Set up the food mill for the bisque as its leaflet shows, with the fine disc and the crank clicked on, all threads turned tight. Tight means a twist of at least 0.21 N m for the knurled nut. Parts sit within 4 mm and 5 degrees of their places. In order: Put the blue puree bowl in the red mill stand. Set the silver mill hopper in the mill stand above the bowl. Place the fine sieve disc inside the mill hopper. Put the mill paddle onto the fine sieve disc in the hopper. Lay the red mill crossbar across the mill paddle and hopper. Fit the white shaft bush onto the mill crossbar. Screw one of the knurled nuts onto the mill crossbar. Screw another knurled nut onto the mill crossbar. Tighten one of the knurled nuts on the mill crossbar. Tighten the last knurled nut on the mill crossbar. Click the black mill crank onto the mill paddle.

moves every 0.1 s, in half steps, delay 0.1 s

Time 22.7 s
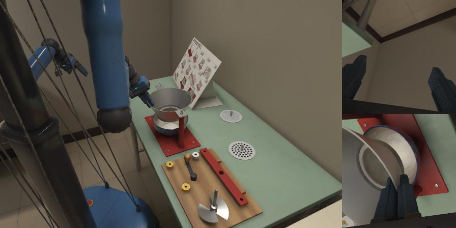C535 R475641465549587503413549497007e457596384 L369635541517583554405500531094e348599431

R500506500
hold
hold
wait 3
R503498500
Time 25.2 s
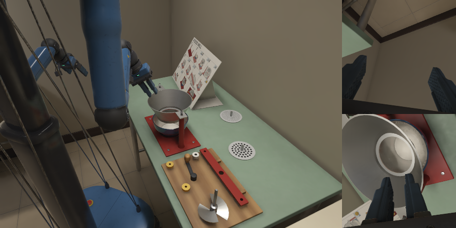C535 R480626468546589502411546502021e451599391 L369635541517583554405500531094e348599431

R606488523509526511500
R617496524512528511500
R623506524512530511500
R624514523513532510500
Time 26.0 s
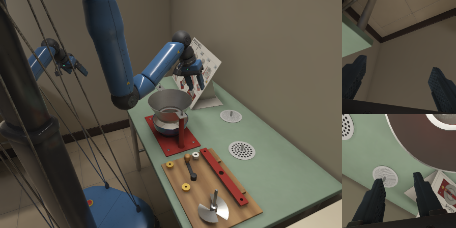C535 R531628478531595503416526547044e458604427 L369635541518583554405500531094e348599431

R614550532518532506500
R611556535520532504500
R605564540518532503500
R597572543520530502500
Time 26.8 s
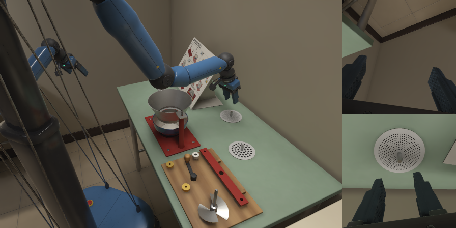C535 R575656493529595514446504584044e490593444 L369635541517583554405500531094e348599431

R502528506
R498508501502502499500
hold
hold
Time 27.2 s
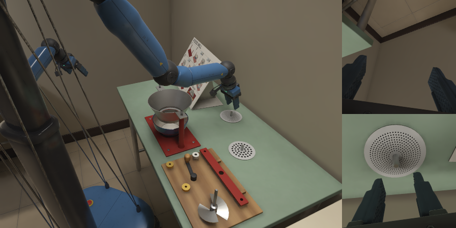C535 R577663495530594516451500587044e492591445 L369635541517583554405500531094e348599431

R502514499
R502530499
R500542497500502500500
R500548497
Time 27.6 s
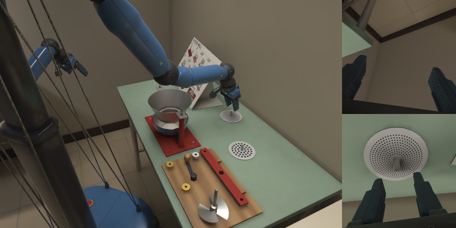C535 R577666495530594516451500587044e493591445 L369635541517583554405500531094e348599431

R500542500
R500532500500500500460
R500520500500500500460
R499510498500500500460
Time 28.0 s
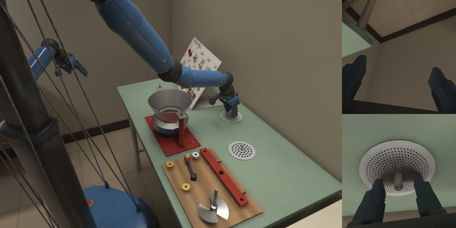C535 R577675495530594516452500588044e496588448 L369635541517583554405500531094e348599431

R499504498
R500500500501500502472
hold
hold
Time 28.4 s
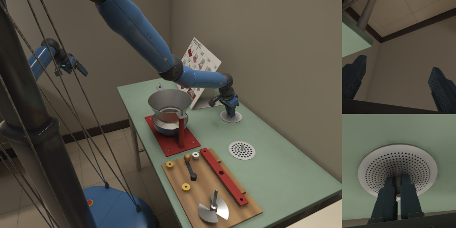C535 R577677495530594516452500588011e497587448 L369635541517583554405500531094e348599431

hold
hold
hold
R499482498
R496462498
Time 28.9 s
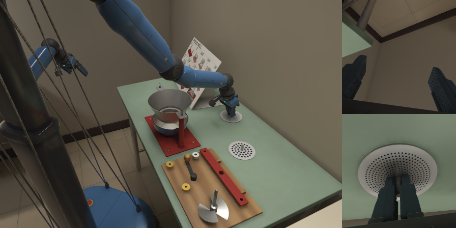C535 R577677495530594517452500588011e497587448 L369635541517583554405500531094e348599431

R484438500
R469416500
R452400496499502498500
R438394492
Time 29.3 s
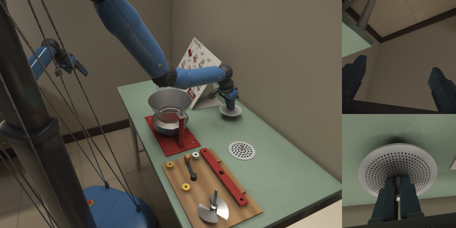C535 R573664495530594517452499588011e489593444 L369635541517583554405500531094e348599431

R429398487500504500500
R425404483
R418412478
R412418470500504500500
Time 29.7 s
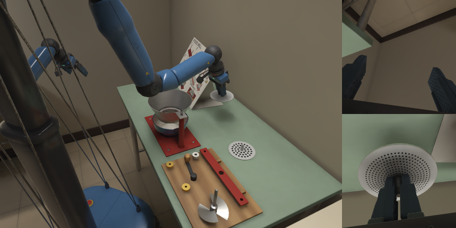C535 R560644492531594516454500589011e476599437 L369635541517583554405500531094e348599431

R404430464
R397442459500504503500
R393458454
R390472451498502501500
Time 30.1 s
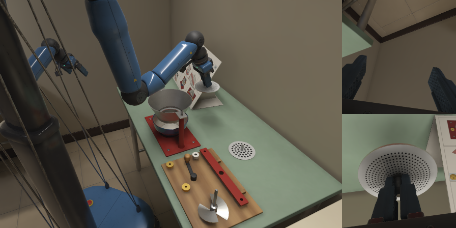C535 R537625484531594515457500590011e462603429 L369635541517583554405500531094e348599431

R389492450500504500500
R388512451
R396538455498502501500
R408562460498504501500
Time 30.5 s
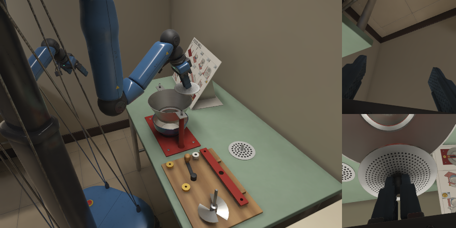C535 R513623473532594515459500591011e445604413 L369635541517583554405500531094e348599431

R433582470
R459590482
R479574491501502502500
R493548498
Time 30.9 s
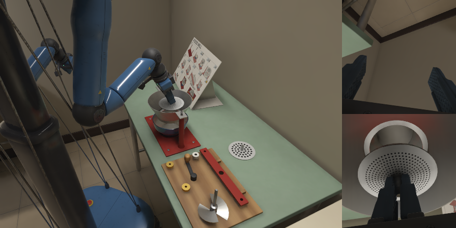C535 R497640467532594513461500592011e434598395 L369635541518583554405500531094e348599431

R498524501500500500500
hold
R499498498
hold
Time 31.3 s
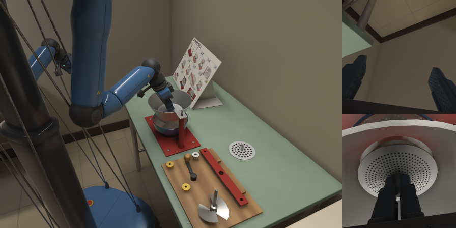C535 R497647466532594513461500592011e433598393 L369635541517583554405500531094e348599431

hold
hold
R500502500
R498506501
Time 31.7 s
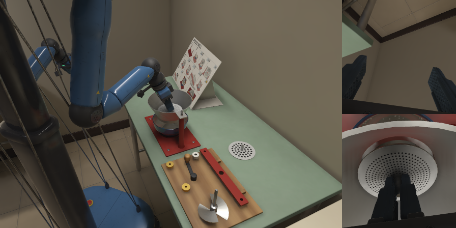C535 R497647466532594513461500592011e433598393 L369635541517583554405500531094e348599431

R498508501
R500508500
R500506500
R500508500
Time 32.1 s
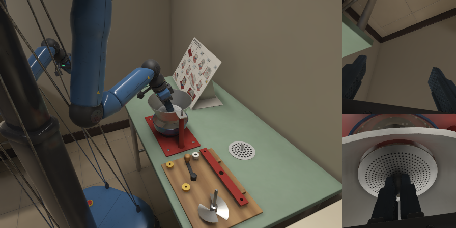C535 R496649466532594513461500592011e433598393 L369635541517583554405500531094e348599431

R500508500
R500508500
R500508500
R500508500
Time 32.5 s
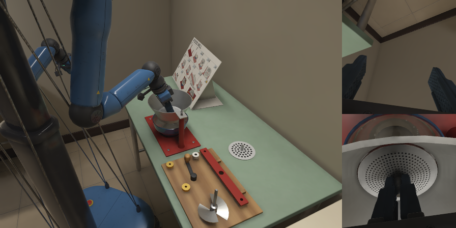C535 R496651466531594513461500592011e433598393 L369635541517583554405500531094e348599431

R500508500
R499508498
R499506498
hold
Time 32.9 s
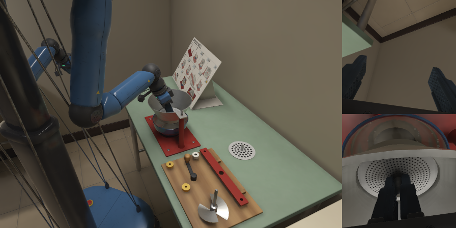C535 R496653466532594513461500592011e433597393 L369635541517583554405500531094e348599431

R500502500
hold
hold
R500500500
hold
hold
hold
R500498500
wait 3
R500500500500500500519
hold
hold
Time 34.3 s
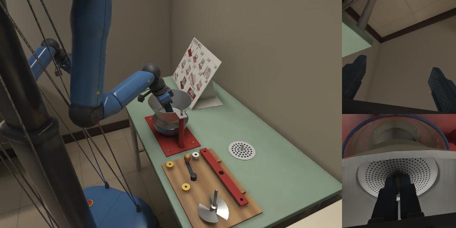C535 R496653466531594513461500592011e433597392 L369635541517583554405500531094e348599431

hold
hold
hold
R500496500
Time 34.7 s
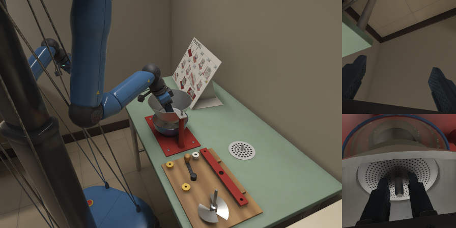C535 R496653466531594513461500592030e433597392 L369635541517583554405500531094e348599431

R500482500
R503466503
R511452509500498500500
R524438519502494499514
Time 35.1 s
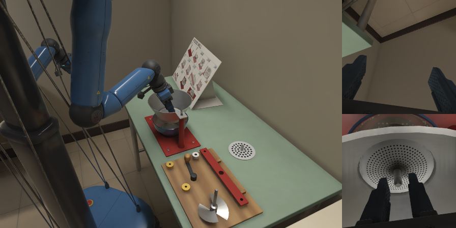C535 R497647467531594513461500592030e433598393 L369635541517583554405500531094e348599431

R542418530503490495500
R553404541504488492500
R553404544504486492500
R545412541504486492500
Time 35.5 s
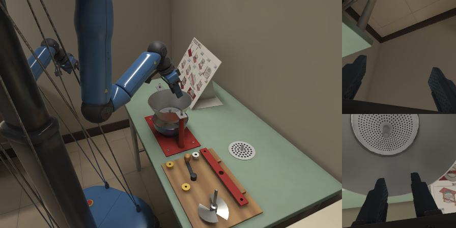C535 R506628474534592519454499589043e438601403 L369635541517583554405500531094e348599431

R533434530503490495500
R521458519502494496500
R509480508
hold
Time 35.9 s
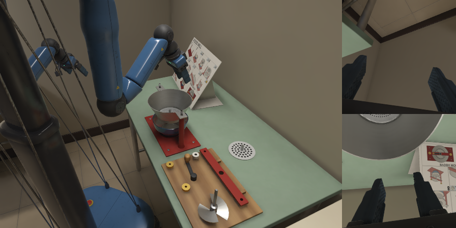C535 R513616480536590523448500585044e447604414 L369635541517583554405500531094e348599431

hold
hold
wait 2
B498499497
B492495487
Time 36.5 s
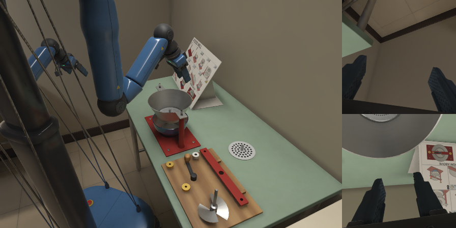C535 R513615480537590523448500585044e447604415 L369635541517583554405500531094e348599431

B484490475
B475486463
B468482453
B463479445
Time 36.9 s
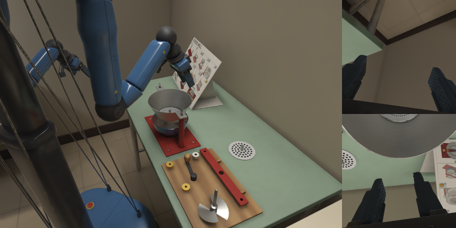C535 R518616465538590519454500589044e447604404 L379636536521583552408500538094e349599427

B459477439
B456477434
B455476431
B456477432
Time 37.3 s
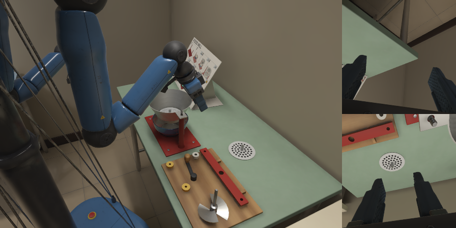C535 R526616420541590513471500596044e445604374 L402635515530583547416500555094e353599415

B457477435
B460479440
B465481446
B472484455
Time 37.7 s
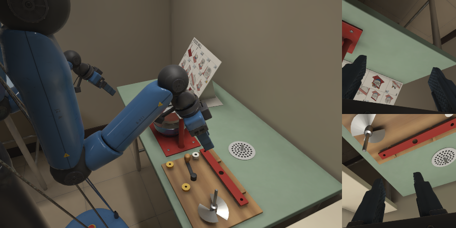C535 R524616371543590504491500600044e435604343 L422635490539583540429500570094e354599402

B479487466
B486492478
B494496490
R502500507
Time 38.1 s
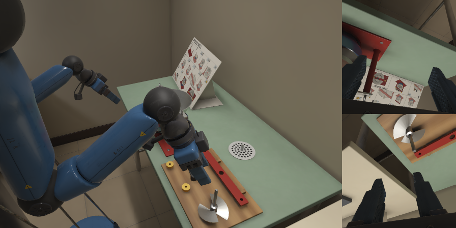C535 R519615346543590500502499600044e428604327 L430635475544582536437499577094e353599395

hold
hold
hold
hold
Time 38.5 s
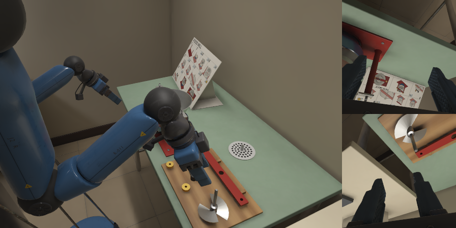C535 R519616346543590499503500600044e428604327 L431635475544583535438500578094e353599395

R508512502499496502500
R521528515501492504500
R535550531500478513500
R544568540498464520500
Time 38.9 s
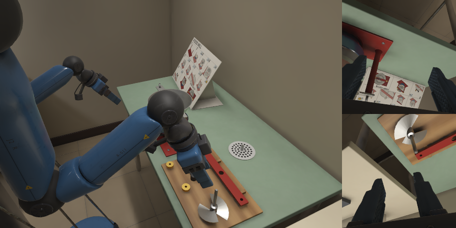C535 R521619347541591500500500600044e429604327 L431635474544583535438500578094e353599394

R546578541496460522500
R539578537496460522500
R526562526497468516500
R513540512497480510500
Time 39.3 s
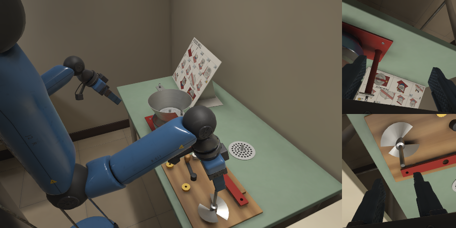C535 R530635356525597507471500596044e443604331 L431635475544583535438500578094e353599394

R503520505
R499504502499498502500
hold
hold
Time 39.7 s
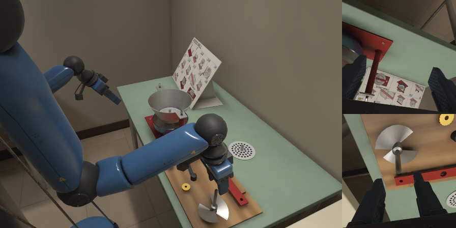C535 R532641357519598508462500593044e446603332 L431635474544583535438500578094e353599394

hold
hold
R500516500
R501532502501500498500
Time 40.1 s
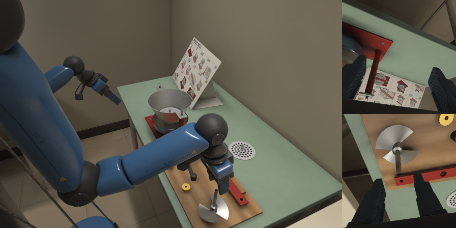C535 R532641357519598508462500593044e446603332 L431635474544583535438500578094e353599394

R501546502
R501554502
R502556501
R502552501
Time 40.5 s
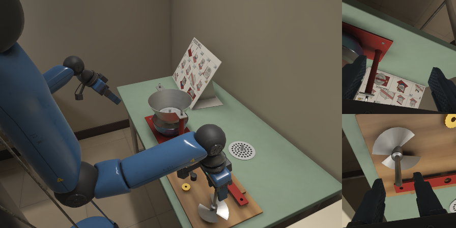C535 R532651358519598508462500593044e445604331 L431635474544583535438500578094e353599394

R500544500
R500534500498500499460
R500522500498500499460
R500510500500500500460
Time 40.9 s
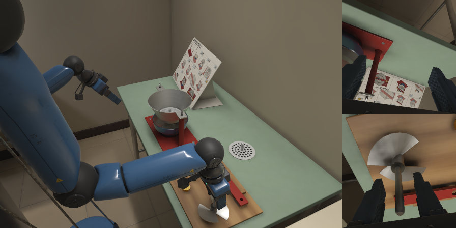C535 R533660358519598508462500593044e444604331 L431635474544583535438500578094e353599394

R500504500500500500460
R500500500500500500473
hold
hold
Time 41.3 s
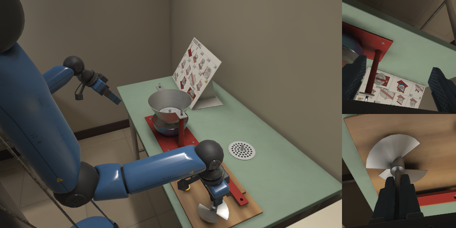C535 R533663358519598508462500593010e444604331 L431635474544583535438500578094e353599394

hold
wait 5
R499482502
R500464506
R501450523
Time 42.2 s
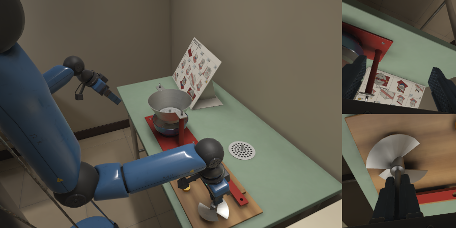C535 R533660358519598508462500593009e444604331 L431635474544583535438500578094e353599394

R505438547502502499500
R506428571502504499500
R505424587503508497500
R503422595506510495500
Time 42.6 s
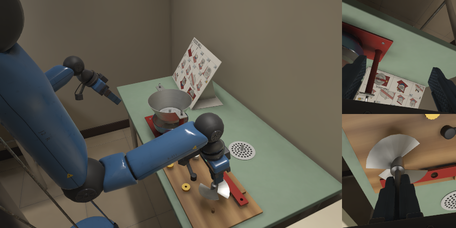C535 R534646370521597508465500594009e448603334 L431635474544583535438500578094e353599394

R499424596507512496500
R494426598510512495500
R489428599510512495500
R484430597507512496500
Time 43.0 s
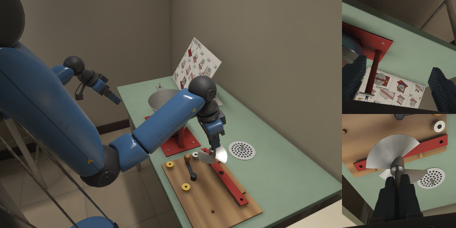C535 R533629392526596511473496596009e455601342 L431635474544583535438500578094e353599394

R479432600507512496500
R472438602507512498500
R463444602504512499500
R458450600502512501500
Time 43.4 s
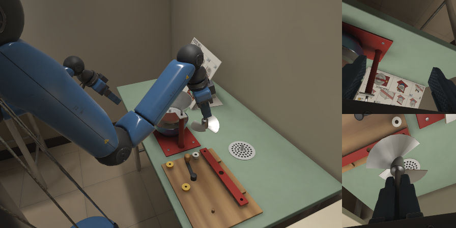C535 R528615415529595513483492598009e461597354 L431635474544583535437500578094e353599394

R451456600501514502500
R445466601499514504500
R441478601496512505500
R437494600496512507500
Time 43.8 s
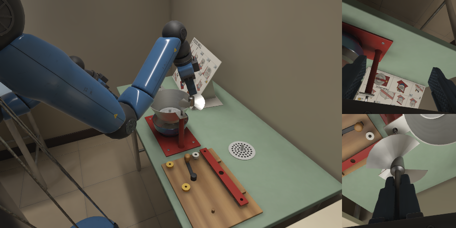C535 R516606437529595509493492599009e462589370 L431635474544583535437500578094e353599394

R434512597496514507500
R438536590496514507500
R443560579494512507500
R458578556494512507500
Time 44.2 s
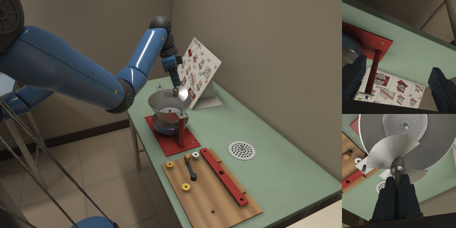C535 R502612459524597502505497600009e459580386 L431635475544583535437500578094e353599394

R473584536496512505500
R487570517499508504500
R497548503501504502500
R501524498502502501500
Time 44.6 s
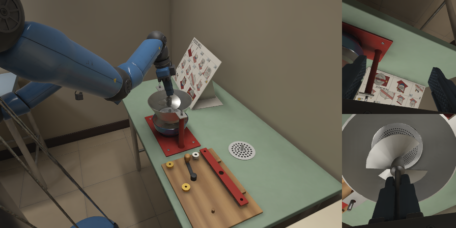C535 R497628466521598497512501599009e458574392 L431635475544583535438500578094e353599394

hold
hold
hold
R500500500
R502504501
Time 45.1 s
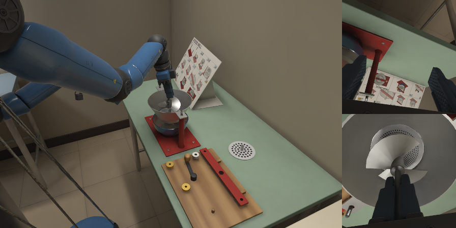C535 R497630466521598497513500599009e458575392 L431635474544583535438500578094e353599394

R502508499500502500500
R502508499
R502508499
R500508500
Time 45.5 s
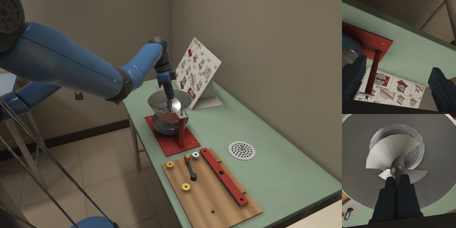C535 R497631466521598497514500599009e458574392 L431635474544583535438500578094e353599394

R500508500
R500508500
R500508500
R500510500
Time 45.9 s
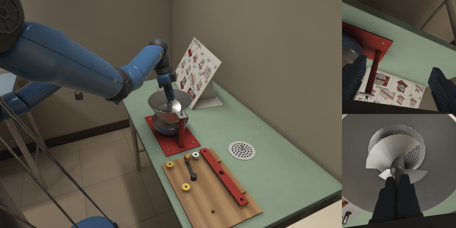C535 R497633466521598497514500599009e458574392 L431635474544583535438500578094e353599394

R500508500
R500508500
R499510498
R499508498
